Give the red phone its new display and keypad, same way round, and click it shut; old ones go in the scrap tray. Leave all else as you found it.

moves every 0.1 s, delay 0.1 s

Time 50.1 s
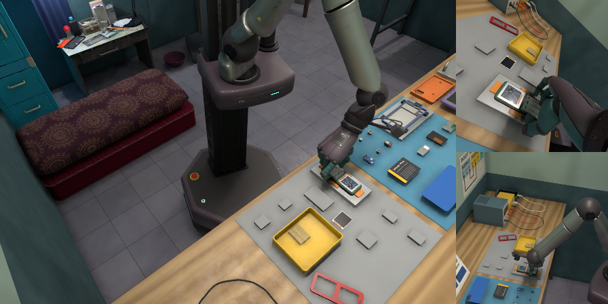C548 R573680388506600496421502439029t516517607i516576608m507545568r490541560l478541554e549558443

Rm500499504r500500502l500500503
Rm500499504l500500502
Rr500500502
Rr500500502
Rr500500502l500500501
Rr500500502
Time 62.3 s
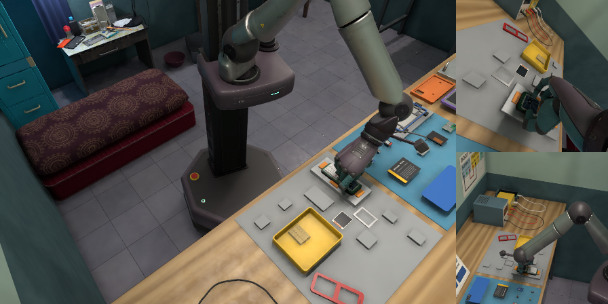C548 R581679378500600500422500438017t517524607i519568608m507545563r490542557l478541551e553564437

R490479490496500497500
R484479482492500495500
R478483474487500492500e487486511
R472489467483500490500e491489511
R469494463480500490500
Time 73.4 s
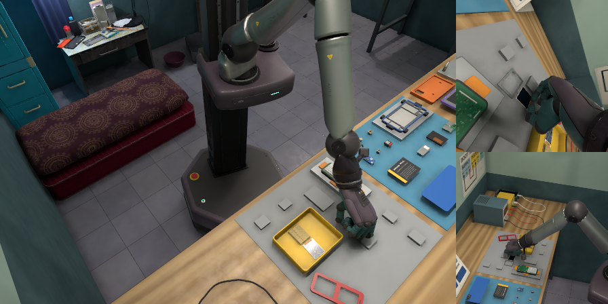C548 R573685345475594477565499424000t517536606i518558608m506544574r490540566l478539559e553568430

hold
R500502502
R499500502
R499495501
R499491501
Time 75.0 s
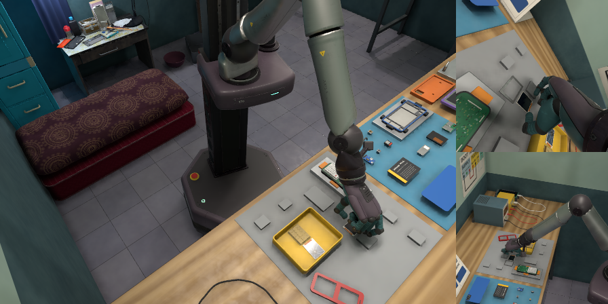C548 R576682348482597485566501425027t515518608i516576608m506544574r490540566l478539559e539563425

R505492504510500487500t501499499
R505492504510500488500
R505492504508500489500
R505493504507500491500
R504494503
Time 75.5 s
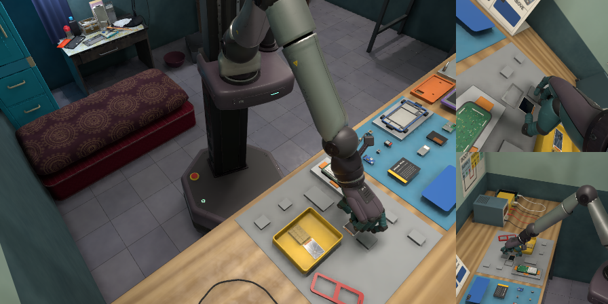C548 R579679350497600498566500425028t516517607i516576608m506544574r490540566l478539559e520564417

hold
R500498501501500498500
hold
hold
hold
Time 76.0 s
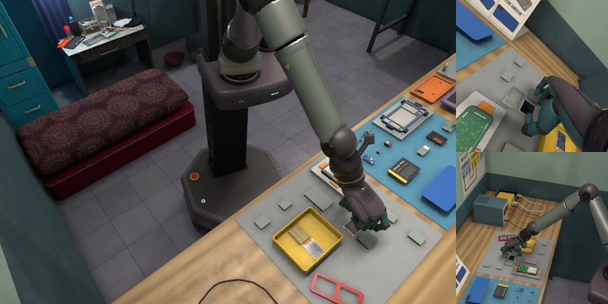C548 R580679350500600500566500425028t516517607i516576608m506544574r490540566l478539559e516565415

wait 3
R496500498498500501500t501512500i501488500
R492501495497500503500
R488502492494500505500i501488500
R486503491491500507500t501505499i502489500
R484504490488501508500i501495500
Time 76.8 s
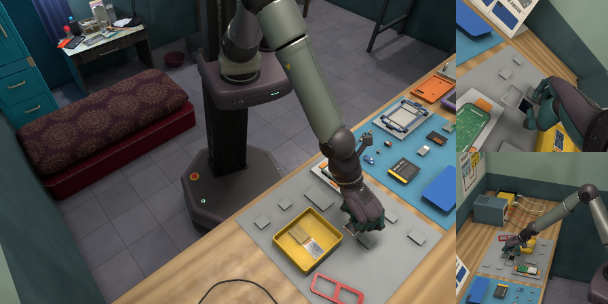C548 R577679348497600496566499425011t517528607i518564608m506544574r490540566l478539559e520564417

R484504490487501509500t500504500i500495500
R485506490487501509500t500507500i500498500
R487508491488501509500t500499500i501496499
R490511493490501507500t501503497i502492496m500500498r500501498l501500498
R493513496493500505500t500502500i500499500m500500501r500500501l501500500
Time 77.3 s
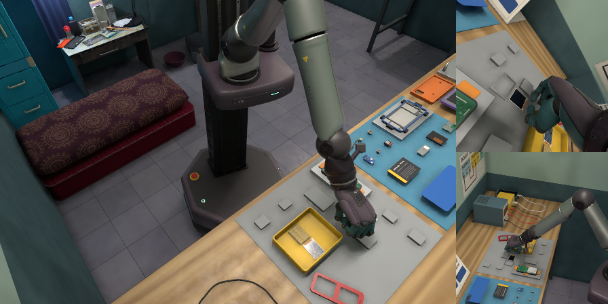C548 R571682343485597480565495424002t518533606i519556608m506544574r490540566l478539559e540564424

R496512498i499502501m500500501r500500501
R498510500t500500501i499503502
R499507500t500504498i500496498m500500498r500500498l500500499
R499503501t500501500i500501500m499500500r500501500l500499500
R500501502r500500501l500500501
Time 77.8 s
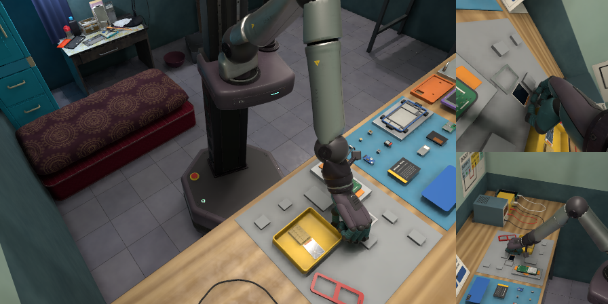C548 R570687342482595476566493425000t518537605i519554607m507544573r490540565l479539559e546567425

R501500502m500500501r500500501l500500501
R502500504
R504500505
R506500506i499501501
R507500507
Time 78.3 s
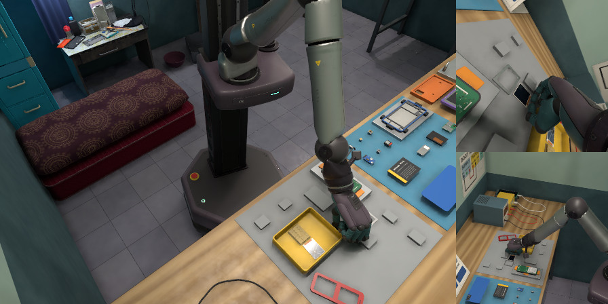C548 R571687343482595476565493425000t517537606i519557607m506544574r490540566l479539560e547567426

R509500508t500499501
R511501510t500500501
R512501510
R509503508t500501500
hold
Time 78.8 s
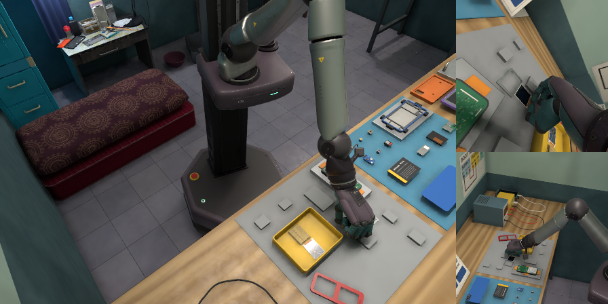C548 R574686345483595475565492425000t517537607i519556607m506543574r490540566l479539560e550567428

Ri499502501
R501501503
R500499502
R500494501
R500489501500500501500i499502502
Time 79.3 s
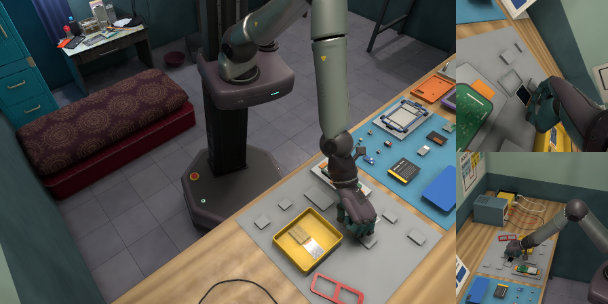C548 R574686346483595476565493425000t517537607i519556608m506543574r490540566l479539560e550567429

R499489501i500501501
Ri500500499
R499496501i500499499
hold
hold
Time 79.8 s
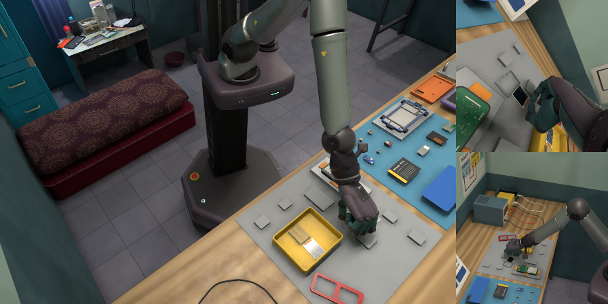C548 R574683346482595476565493425000t518538607i518557608m506543574r490540566l479539560e549565430

hold
R501498501502500498500t500494500i499506500
R503496502504500497500t499482501i498517500
R504495502507500495500t498482500i498517499
R505493502509500493500t498487500i498513499
R505493502510500492500t499494499
